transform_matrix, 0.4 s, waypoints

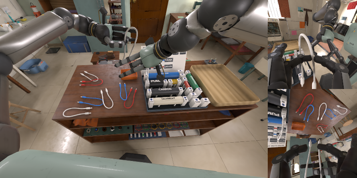R 503 25 1191, 43 50 -76, -63 76 14, 24, tips 0 -21 129, 23 102 129, 0 20 131, -23 103 129. L 562 82 1266, -32 -93 -17, -95 32 1, 2, tips 0 12 129, 23 -78 145, 0 -8 131, -23 -89 140. Base. Head 6 50. Camera 132 8 1474, 63 6 -77, 10 -100 0
right matrix: -0.644 -0.634 0.428 0.503 -0.419 0.761 0.496 0.025 -0.640 0.140 -0.756 1.191; gripper: 0.024; thumb: 0.000 -0.021 0.129; index: 0.023 0.102 0.129; middle: 0.000 0.020 0.131; ring: -0.023 0.103 0.129
left matrix: -0.046 -0.947 -0.318 0.562 -0.169 0.321 -0.932 0.082 0.985 0.011 -0.174 1.266; gripper: 0.002; thumb: 0.000 0.012 0.129; index: 0.023 -0.078 0.145; middle: 0.000 -0.008 0.131; ring: -0.023 -0.089 0.140
base: 0.000 0.000 0.000
head: 0.098 0.881

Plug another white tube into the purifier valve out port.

right matrix: -0.752 -0.296 0.589 0.480 -0.141 0.945 0.295 0.055 -0.644 0.139 -0.752 1.191; gripper: 0.023; thumb: 0.000 -0.022 0.130
left matrix: -0.047 -0.947 -0.318 0.562 -0.168 0.321 -0.932 0.083 0.985 0.010 -0.174 1.266; gripper: 0.000; thumb: 0.000 0.003 0.124; middle: 0.000 0.006 0.123; ring: -0.023 -0.090 0.140
